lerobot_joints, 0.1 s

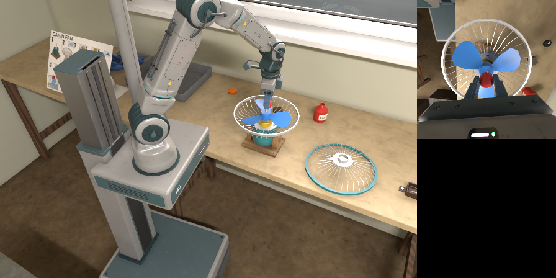R joints -41 24 12 110 -6 46 -128, 352 363 979, 0 0 -100, -8 100 0, 31. Torso joints 535. Base. Camera 583 -695 1753, -31 68 -66, 92 38 -5
{"j1.pos": -41.3, "j2.pos": 24.0, "j3.pos": 12.0, "j4.pos": 110.2, "j5.pos": -6.4, "j6.pos": 46.4, "j7.pos": -128.1, "grip.pos": 28, "t1.pos": 534.6, "forward.pos": 0.0, "left.pos": 0.0, "turn_left.pos": 0.0}

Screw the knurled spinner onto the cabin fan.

{"j1.pos": -41.5, "j2.pos": 24.2, "j3.pos": 12.0, "j4.pos": 110.7, "j5.pos": -6.5, "j6.pos": 45.7, "j7.pos": -127.8, "grip.pos": 0, "t1.pos": 534.6, "forward.pos": -0.1, "left.pos": 0.0, "turn_left.pos": 0.0}
